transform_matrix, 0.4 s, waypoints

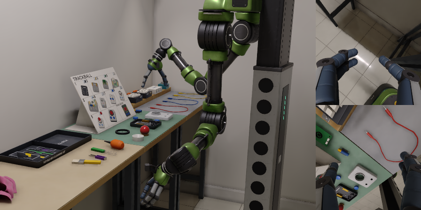R 623 -258 959, 0 0 -100, -59 -80 0, 126, tips 0 -75 146, 12 74 147, -12 74 147. L 211 552 664, 44 37 -82, 64 -77 0, 44, tips 0 31 145, 12 -30 147, -12 -30 146. Base. Camera -529 1839 1379, 46 -86 -22, -88 -48 2
right matrix: 0.805 -0.593 -0.005 0.623 -0.593 -0.805 0.004 -0.258 -0.007 -0.001 -1.000 0.959; gripper: 0.126; thumb: 0.000 -0.075 0.146; index: 0.012 0.074 0.147; middle: -0.012 0.074 0.147
left matrix: 0.629 0.643 0.437 0.211 0.529 -0.765 0.366 0.552 0.570 0.001 -0.822 0.664; gripper: 0.044; thumb: 0.000 0.031 0.145; index: 0.012 -0.030 0.147; middle: -0.012 -0.030 0.146
base: 0.000 0.000 0.000

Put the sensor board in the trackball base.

right matrix: 0.809 -0.588 0.001 0.623 -0.588 -0.809 0.011 -0.258 -0.006 -0.009 -1.000 0.955
left matrix: 0.629 0.642 0.437 0.211 0.528 -0.766 0.366 0.552 0.570 0.001 -0.822 0.659; middle: -0.012 -0.030 0.147
base: -0.001 0.001 0.000
